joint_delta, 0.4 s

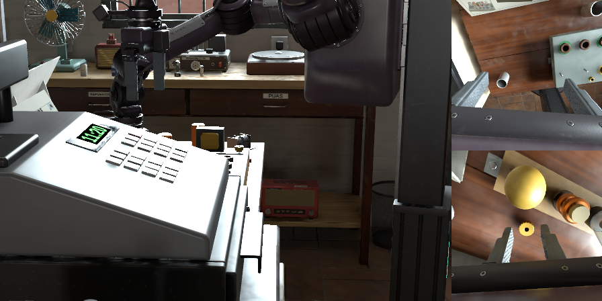R joints 87 0 -124 46 -62 21 98, 602 -67 32, -1 0 -100, 69 -72 -1, 40. L joints -21 137 34 122 -67 37 151, 409 252 313, 0 0 -100, -2 -100 0, 110. Torso joints 804. Base. Camera -175 1540 561, 30 -92 -26, -95 -31 0

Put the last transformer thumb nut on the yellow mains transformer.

R476487491468514501491500 B500500500
